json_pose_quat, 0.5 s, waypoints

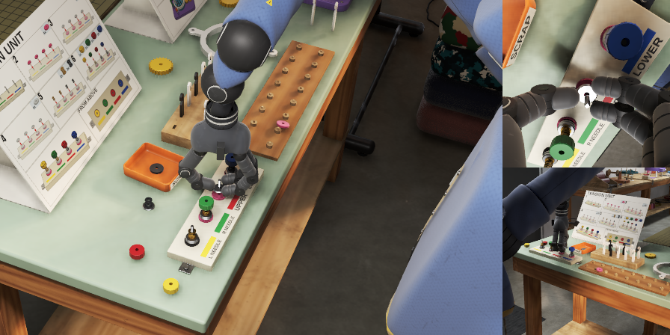R 568 109 898, 0 0 -100, -81 -59 0, 12, tips 0 -19 158, 15 15 160, -15 15 160. Base. Camera -86 1071 2071, 37 -62 -69, -82 -56 6
{"arm": {"position": [0.568, 0.109, 0.898], "rotation": [0.002, 0.891, -0.455, -0.001], "gripper": 0.012, "thumb": [0.000, -0.019, 0.158], "index": [0.015, 0.015, 0.160], "middle": [-0.015, 0.015, 0.160]}, "base": [0.000, 0.000, 0.000]}

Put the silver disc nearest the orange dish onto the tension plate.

{"arm": {"position": [0.568, 0.110, 0.886], "gripper": 0.000, "thumb": [0.000, -0.014, 0.156], "index": [0.015, 0.011, 0.158], "middle": [-0.015, 0.011, 0.158]}}
